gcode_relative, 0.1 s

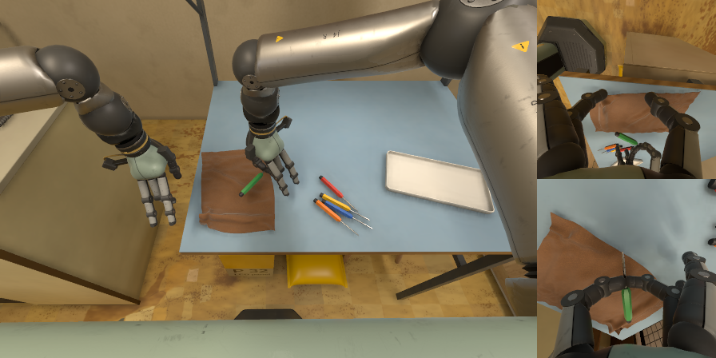R 522 3 46, -4 -4 -100, -63 -78 5, 0, tips 0 -9 128, 23 83 143, 0 5 130, -23 83 143. L 459 232 70, 0 -18 -98, 100 2 0, 54, tips 0 36 145, 23 -101 131, 0 -36 147, -23 -102 129. Base. Camera 127 1 576, 57 -1 -82, -1 -100 0

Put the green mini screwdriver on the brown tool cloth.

T1 G91 G1 X-4.8 Y2.4 Z-0.2 A0.0 B0.0 C-4.3 S0.3
T2 G91 G1 X0.0 Y0.0 Z0.0 A0.0 B0.0 C0.0 S54.4
